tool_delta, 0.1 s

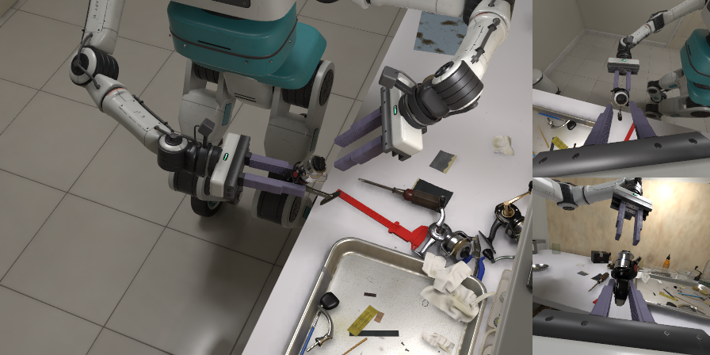R 17 1067 839, 97 12 -23, -23 0 -97, 31. L 93 961 821, -64 76 15, 6 -14 99, 39. Camera 1954, -4 78 62, 100 5 0

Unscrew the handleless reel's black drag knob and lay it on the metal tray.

R501500500500500500469 L500500512500500501500
